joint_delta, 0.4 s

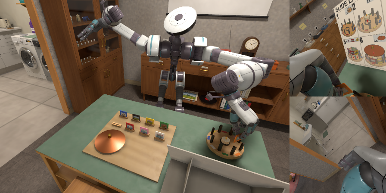R joints 79 119 -11 132 -108 98 0, 490 -608 462, 86 -35 -37, -49 -78 -40, 119, tips 21 -14 152, 30 130 154, 6 130 155. L joints 130 43 -87 88 48 -98 81, 906 318 141, 0 16 -99, -73 -68 -11, 0, tips 21 -49 153, 25 -68 155, 9 -55 79. Torso joints 276. Base. Camera 1464 -16 648, -83 -16 -53, -19 98 0

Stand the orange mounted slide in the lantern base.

L492511501491493508488500t501492497i501508497m500500500 B500500500
